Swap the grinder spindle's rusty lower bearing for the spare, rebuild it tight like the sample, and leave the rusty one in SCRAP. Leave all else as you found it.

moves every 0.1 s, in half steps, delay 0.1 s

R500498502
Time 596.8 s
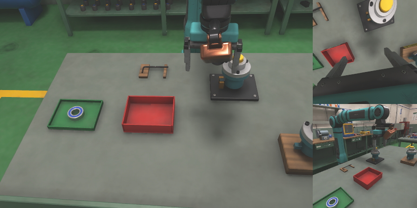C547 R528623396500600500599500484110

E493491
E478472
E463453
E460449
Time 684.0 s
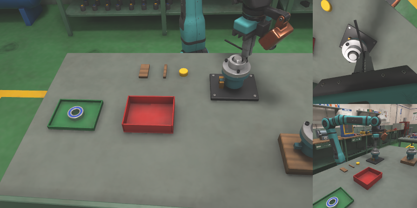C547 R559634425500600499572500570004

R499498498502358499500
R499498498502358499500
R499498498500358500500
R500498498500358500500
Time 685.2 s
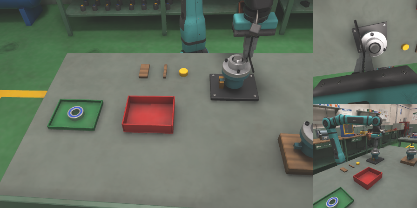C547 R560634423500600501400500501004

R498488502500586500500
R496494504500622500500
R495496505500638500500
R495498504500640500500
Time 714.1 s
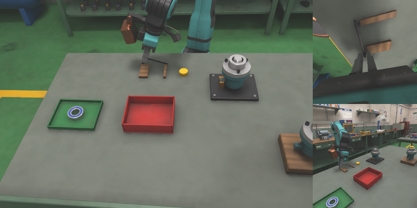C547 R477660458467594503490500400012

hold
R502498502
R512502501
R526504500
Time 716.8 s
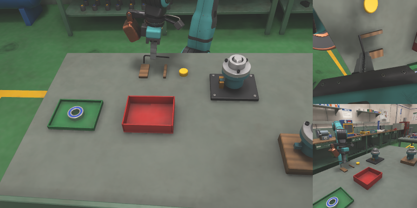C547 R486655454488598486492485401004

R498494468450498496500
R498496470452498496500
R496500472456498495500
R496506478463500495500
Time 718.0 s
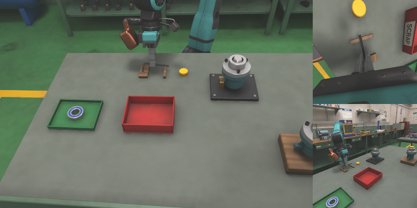C547 R485660449497596471491471405005

R501516508542500496500
R501512506532500497500
hold
hold
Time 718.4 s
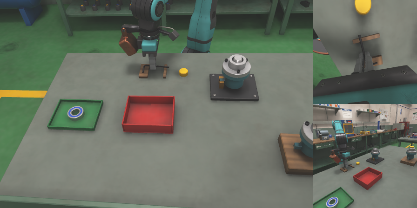C547 R485663450500600496490496401005

hold
hold
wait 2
R502500502
hold
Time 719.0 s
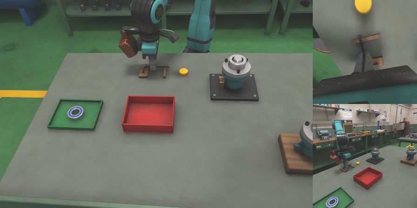C547 R485664450500600500490500400005

hold
R500500502500500500519
hold
hold
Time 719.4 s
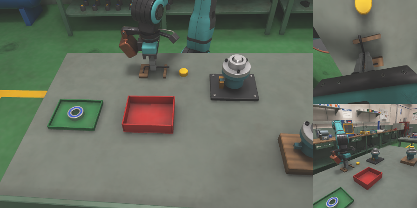C547 R485664450500600500490500400009

hold
R502486502500504500500
R502464502500508500500
R519442494500514500505
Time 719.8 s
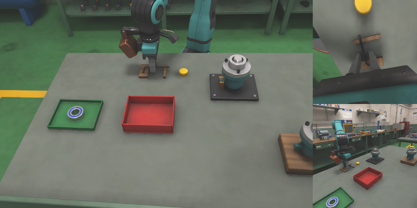C547 R485664450500600500490500401024

R546428481500520500500
R576428467500522500508
R600434455500524500500
R612444451500522500506
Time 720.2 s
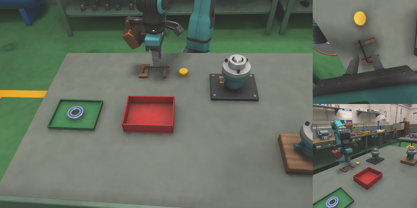C547 R491653447500600500480500402036

R619448449500522498500
R621450448499522498506
R622448448499522498500
R621448447499522498507
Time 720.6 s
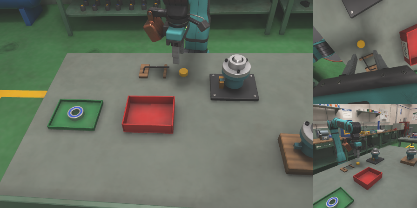C547 R513643438499600500466500406048

R622448449499522498500
R621450447499522498506
R621450447501522497500
R617460448501520497505
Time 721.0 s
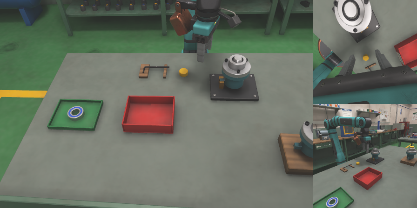C547 R531636430499600500455499411061

R613476452499520498500
R590504464499516498500
R555534478
R523550492
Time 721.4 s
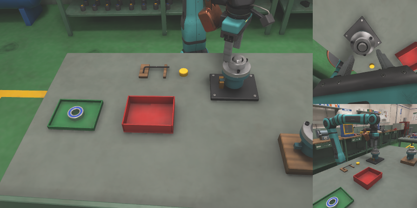C547 R549631421499600500445499416066

R506546498
R503530501
hold
hold
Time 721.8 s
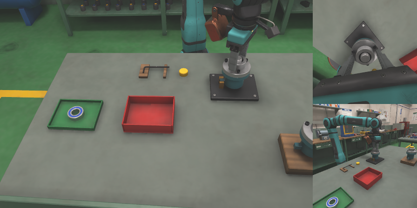C547 R552638420500600500444500417066

hold
R499498503500500500460
R498498501500500500460
R498498501500500500460
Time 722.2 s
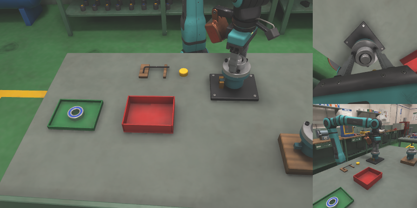C547 R552639420500600500444500417055

R499498503500500500490
R499494503500500500490
R499488503500500500490
R499482503
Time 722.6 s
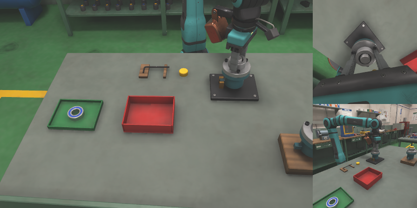C547 R552639420500600500444500417052

R499482503
R501486502
hold
R500494500
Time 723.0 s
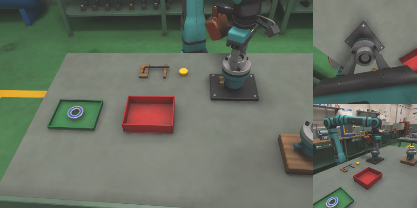C547 R552637420500600500444500417052

hold
hold
R499496503
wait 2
R499476503
R499454503
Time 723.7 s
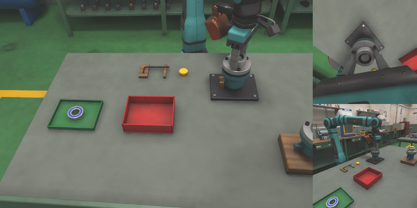C547 R552637420500600500444500417052

R499428503
R498418497
R490430471500504500500
R478456440500510500500
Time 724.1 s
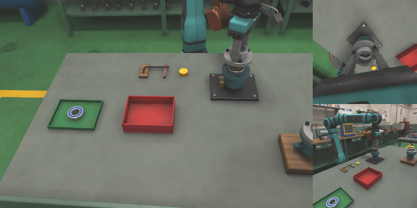C547 R552627420500600500444500417052

R469496412500514500500
R464530398500518500500
R463558398498518501500
R463576402498518501500
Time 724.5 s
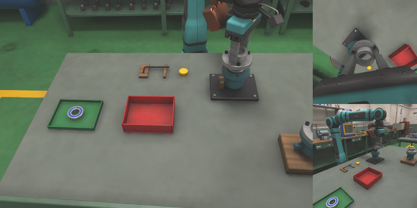C547 R548624407500600501438501421052

R467590410498516501500
R469598416500514500500
R471602421499512499500
R473602426499512499500
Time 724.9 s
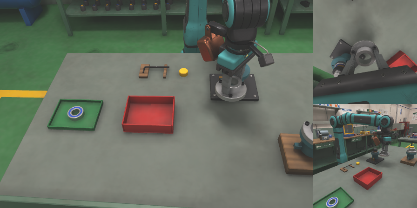C547 R542639391500600501431500428052

R479594445499510501500
R487580465
R494558483499504501500
R497536494
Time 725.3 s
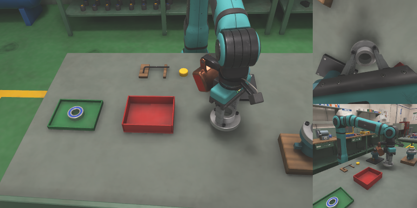C547 R538655380500600501427500432052

R499518499
R499506501
hold
hold
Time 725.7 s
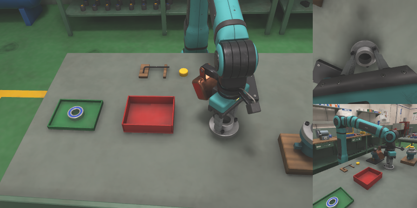C547 R538660379500600500426500433052

R499500501500500500514
hold
hold
hold
R500484503
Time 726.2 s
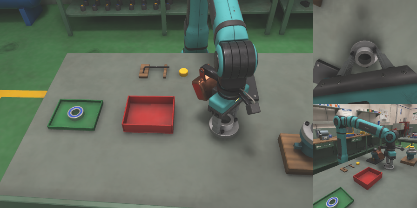C547 R538661379500600500426500433066

R500464503
R503438511
R510414528500504500500
R517404553500510500496
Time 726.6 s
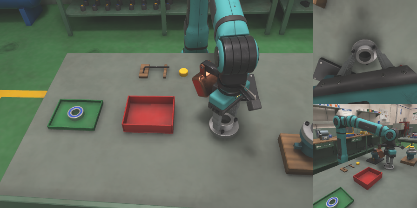C547 R538656379500600500426500433066

R527404578500514500500
R532412597500518500497
R537420606500518500500
R537428611500520500496
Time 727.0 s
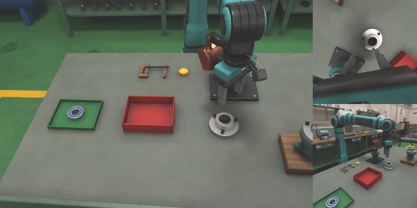C547 R542641390500600500421500438059

R540436614500520500500
R537456614500522500500
R536484609501524498500
R528516585501524498500
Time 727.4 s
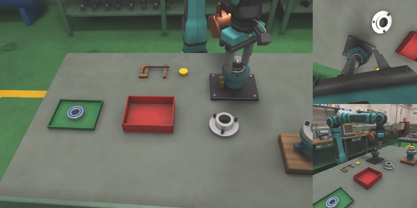C547 R549630409499600500415499448055

R517544551501522498500
R509552522501516498497
R503542508500510500500
R500526504500506500500
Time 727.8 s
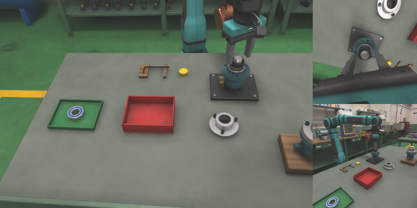C547 R552635420500600500409500459052

hold
hold
hold
R499498502500500500479
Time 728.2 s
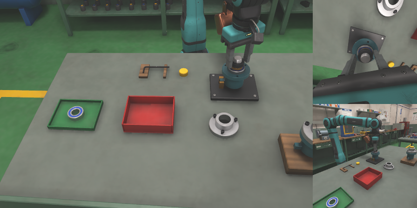C547 R552639420500600500408500462052

hold
hold
hold
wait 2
R501498503500454500500
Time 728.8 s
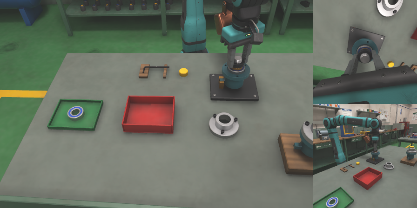C547 R552639420500600500408500462040

R501498503500408500500
R501498503500370500500
R502498501500356500500
R501498501500354500500
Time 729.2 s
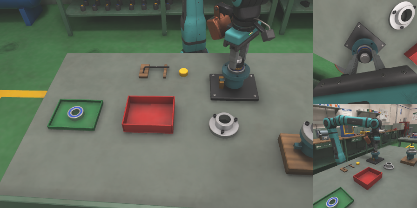C547 R552639420500600500437500422040

R501498502500356500500
R501498502500356500500
R502498502500356500500
R502498502500356500500
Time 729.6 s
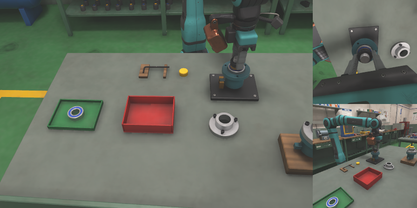C547 R552639420500600500527500404040

R502498501500356500500
R502498501500356500500
R502498501500358500500
R501498502500358500500
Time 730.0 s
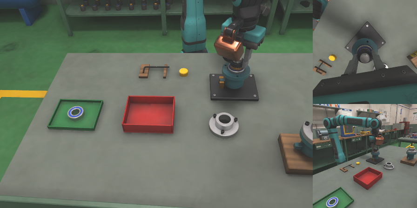C547 R552639420500600500590500456040

R503498501500358500500
R502498500500356500500
R502498500500356500500
R502498500500356500500
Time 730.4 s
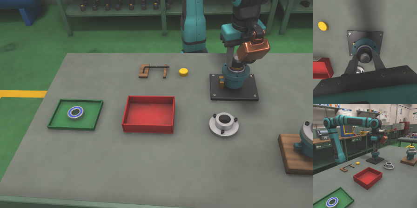C547 R552638420500600500596500527040

R502498501500356500500
R503498499500356500500
R503498500500356500500
R503498501499358498500
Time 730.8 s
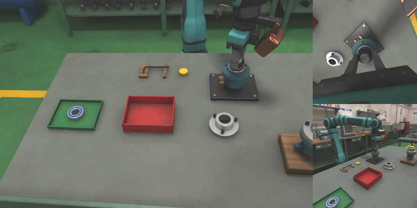C547 R552638420500600500534500594040

R503498501499358498500
R502498502500358498500
R504498502500356500500
R504498501500356500500
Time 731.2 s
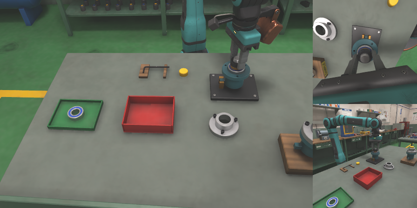C547 R552638420500600500463500593040

R504498502500356500500
R503498503501356498500
R502498503502364499510
R503498501500404500509
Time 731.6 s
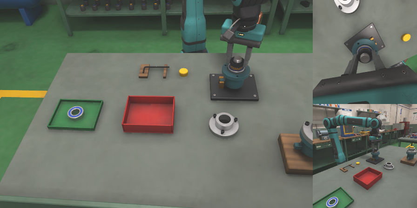C547 R552638420500600500406500535041

R502498501500448500500
hold
R500498502500504500500
R498498502500546500500
